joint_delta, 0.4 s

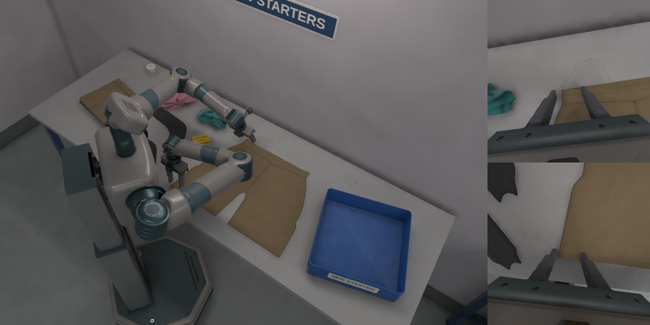R joints 77 -21 -109 111 -102 80 -78, 217 186 32, -8 -5 -100, 55 -84 0, 59. L joints 71 49 -90 109 46 -83 98, 648 333 51, 38 25 -89, 55 -84 0, 62. Torso joints 755. Base. Camera 103 -943 1565, 24 58 -78, 93 -36 2

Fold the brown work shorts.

R496503494497496496496496 L489490497487487508505487 B500500500
